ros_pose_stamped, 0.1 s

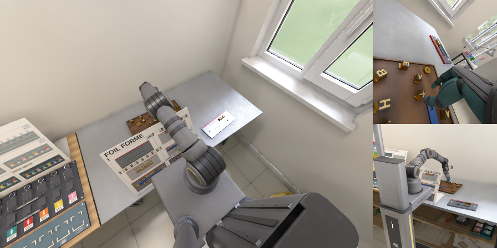R 510 -88 61, -1 0 -100, -80 -60 1, 13, tips 13 21 105, 13 57 105, 5 36 62. Base. Head -34 58. Camera -2 120 765, 44 -30 -84, -57 -82 0
pose: {position: {x: 0.5098, y: -0.0879, z: 0.0613}, orientation: {x: 0.895, y: -0.447, z: -0.003, w: 0.002}}
gripper: {position: 0.0128}
thumb: {thumb_x: 0.0130, thumb_y: 0.0212, thumb_z: 0.1048}
index: {index_x: 0.0130, index_y: 0.0571, index_z: 0.1051}
middle: {middle_x: 0.0054, middle_y: 0.0361, middle_z: 0.0623}
base: {forward: 0.0000, left: 0.0000, turn_left: 0.000}
head: {pan: -0.602, tilt: 1.005}

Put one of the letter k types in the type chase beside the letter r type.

pose: {position: {x: 0.5110, y: -0.0872, z: 0.0611}, orientation: {x: 0.895, y: -0.447, z: -0.001, w: 0.000}}
gripper: {position: 0.0126}
thumb: {thumb_x: 0.0123, thumb_y: 0.0217, thumb_z: 0.1048}
index: {index_x: 0.0129, index_y: 0.0569, index_z: 0.1051}
middle: {middle_x: 0.0054, middle_y: 0.0362, middle_z: 0.0625}
